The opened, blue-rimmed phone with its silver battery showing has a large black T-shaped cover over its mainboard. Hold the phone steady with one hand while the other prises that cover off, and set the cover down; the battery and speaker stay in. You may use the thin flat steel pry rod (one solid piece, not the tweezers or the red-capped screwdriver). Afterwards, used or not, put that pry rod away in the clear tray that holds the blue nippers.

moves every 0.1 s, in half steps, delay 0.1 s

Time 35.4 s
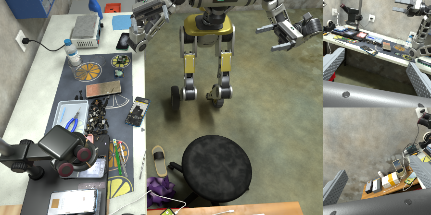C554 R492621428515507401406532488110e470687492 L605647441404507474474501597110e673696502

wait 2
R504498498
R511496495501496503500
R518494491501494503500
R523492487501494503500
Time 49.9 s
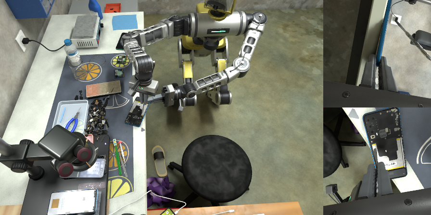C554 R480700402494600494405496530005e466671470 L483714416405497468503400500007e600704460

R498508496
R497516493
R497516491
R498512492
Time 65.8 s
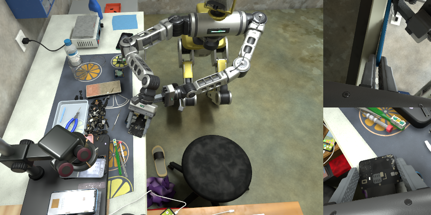C554 R472712374469572438408492537068e461682474 L483714416405497468503400500007e600704460

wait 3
R500500500500500500494
hold
hold
R497484493
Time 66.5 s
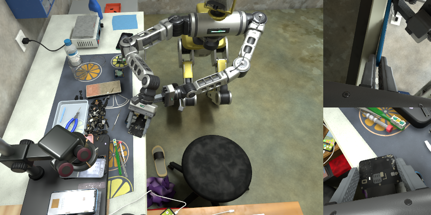C554 R472712374469572438408492537066e461682474 L483714416405497468503400500007e601704460

R496470488498498499500
R499474480497492498500
R501486474494486498500
R503494463489478498500
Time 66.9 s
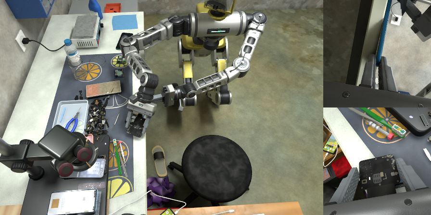C554 R471708371471571436407494535066e462681473 L483714416405497468503400500007e600704460

R504498455488472497500
R503498452486472496500
R505498456486474496500e506504492
R502502468489478498500e502504494
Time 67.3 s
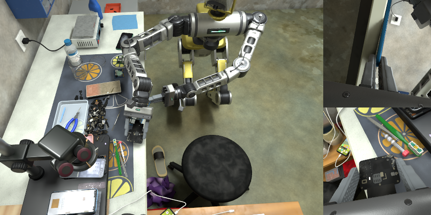C554 R472707362486566426401498517066e463682472 L483714416405497469503400500007e601704460

R502504479491484499500e501504496
R502512487
R501518491
R501522496
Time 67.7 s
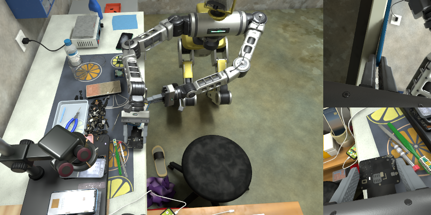C554 R472708357496561421400500505066e463683471 L483714416405497468503400500007e601704460

R498520499500500500510
R500512500
hold
hold
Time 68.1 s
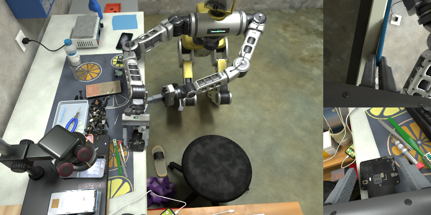C554 R473712356496561421400500505076e464685470 L483714416405497468503400500007e601704460

hold
hold
R499480502 L500500500500500500510
R497458505501500498494 L500500500500500500523
R483452525504504498500
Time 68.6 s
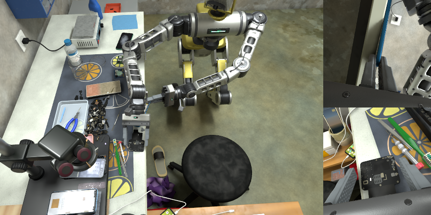C554 R473711356496561421400500505076e464684470 L483714416405497468503400500008e601704460

R467460550507510500494 L503502502500500500508
R455478568512514501500 L521502509
R452494576513516499494 L542502516500500500514
R453500574513516499500 L558500522
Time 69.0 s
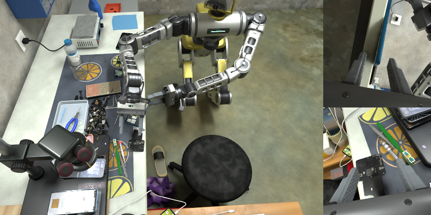C554 R466702366491565425401500512066e459681477 L484714417405497468503400500038e603707460

R456502569511514498494 L569496522e558606543
R457504568508510498500 L582490521499500502512e563578535
R456506569506506499494 L589482525e570560532
R462506561 L590478526500500500511e572544529
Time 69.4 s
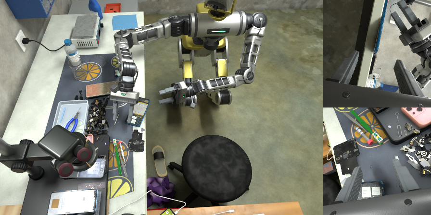C554 R456703382485571431402500522054e452681489 L500714421405497468503400500064e616729468

R472506546500500500494 L589476525e573528520
R482506527 L574478523502502501505
R493502510 L553482518
R499500502 L531490511
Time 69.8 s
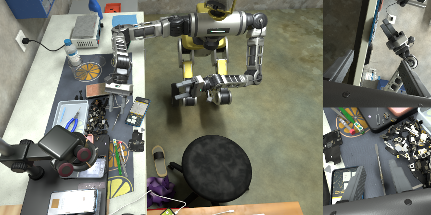C554 R450704393484571432403500523042e448681499 L519709426405497468503400500080e632737474

L514496504499500502500
hold
hold
R502514504502500501485
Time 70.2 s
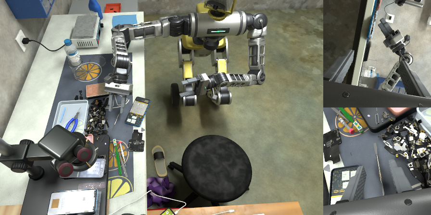C554 R450704393484572432403500523042e448681500 L523708428405497468504400500080e635737475

R503528507503500499477
R501532506
R501528506
R499524502
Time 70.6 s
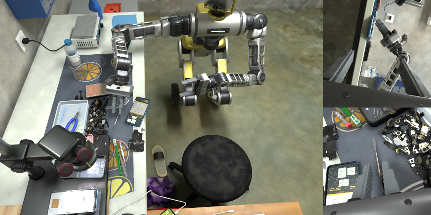C554 R450708394484572433403500523019e447682501 L523708428405496469504400500080e635737475

R499520497
R499514497
hold
hold
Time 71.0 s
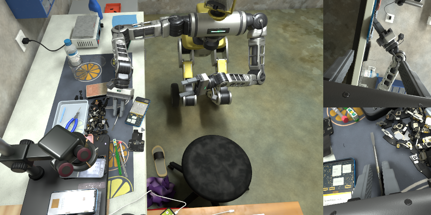C554 R450713394484572433403500523019e447683501 L523708428405496469504400500080e635737475

R498500499500500500481
hold
R500500500
hold
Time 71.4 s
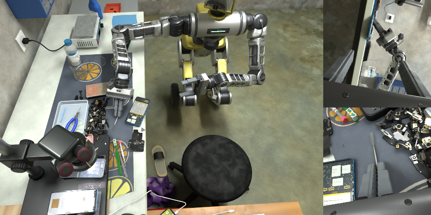C554 R450713394484572433403500523005e447683501 L523708428405496469504400500080e635737475

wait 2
R493482500
R482460502
R467444507
R450440510500502500500
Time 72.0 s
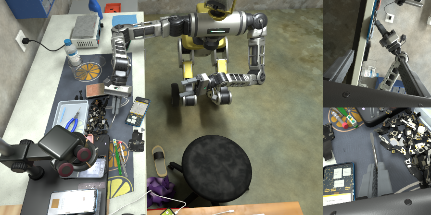C554 R447707394484572433403500523005e447682501 L523708428405496469504400500080e635737475

R429458513499512502500
R414482517499522502500
R405500521499524502500
R405506521499524502500
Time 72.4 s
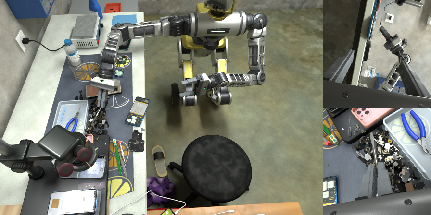C554 R430700398477572435406500533005e447681502 L523708428405496469504400500080e635737475

R405504516500520500500
R406498512500514500500
R412494506
R420492502499502502500
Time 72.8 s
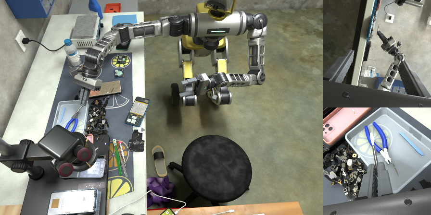C554 R409700401469572438411500545005e447681502 L523708428405496469504400500080e635737475

R437492501e509488475
R458492501
R478494500
hold
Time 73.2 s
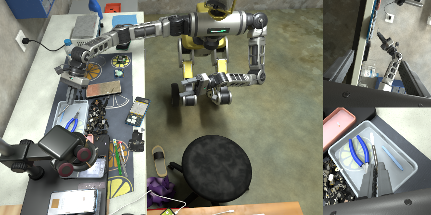C554 R397698401468572438411500545005e449679496 L523708428405496469504400500080e635737475

hold
hold
R496518492
R491534484
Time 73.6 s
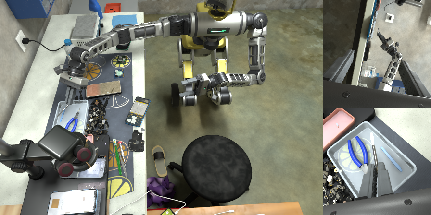C554 R397699401468571438411499545005e449679495 L523708428405496469504400500080e635737475

R489538483501502498500
R493532488
R497530493
R498528499
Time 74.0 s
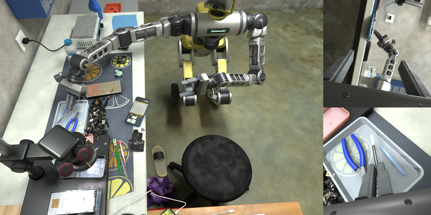C554 R395707398468572439411500546005e451680492 L523708428405496469504400500080e635737475

R500526500
R500522500498500499510
R500514500500500500509
R500504500
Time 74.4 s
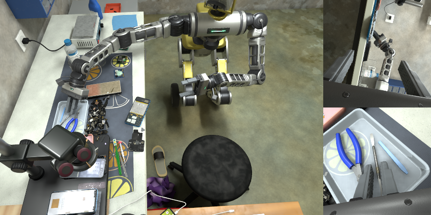C554 R395712398468572438411500546015e450682492 L523708428405496469504400500080e635737475

hold
hold
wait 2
R501478503
R503454507498500499511
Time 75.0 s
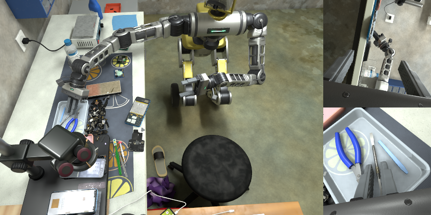C554 R395712398468572439411500546014e450682492 L523708428405496469504400500080e635737475

R511436519496500502500
R517428533495500504527
R525430550489500505500
R530438560487500506521 L500500500
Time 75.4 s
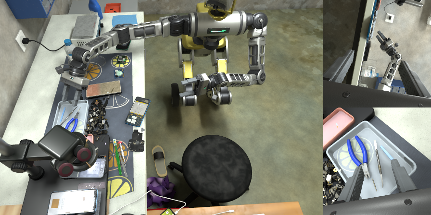C554 R398697403467569436411500546048e448680498 L523708428405496469504400500080e635737475

R530444563486498507500
R529448558487498506510
R522460546489500505500e496510553
R516472530493500503500e500510533
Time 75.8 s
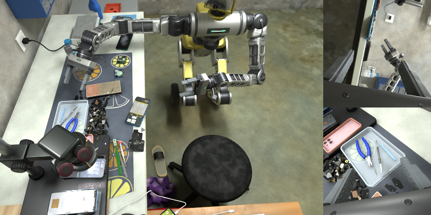C554 R404685417464560429411500546080e445681517 L523708428405496469504400500080e635737475

R509486516e499504516
Re498500506
hold
hold
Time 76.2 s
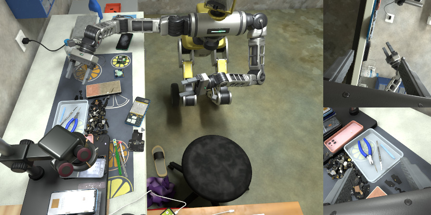C554 R406682420463559428411500546080e445682521 L523708428405496469504400500080e635737475

hold
L500500500
hold
hold
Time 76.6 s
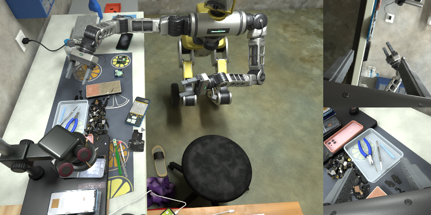C554 R406683419463559428411500546080e445682521 L523708428405496469504400500080e635737475

hold
hold
hold
hold
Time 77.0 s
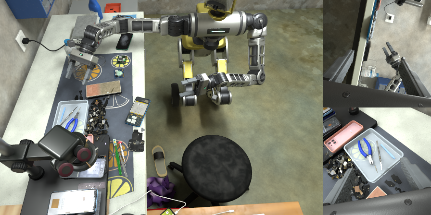C554 R406683419463559428411500546080e445682521 L523708428405496469504400500080e635737475

done
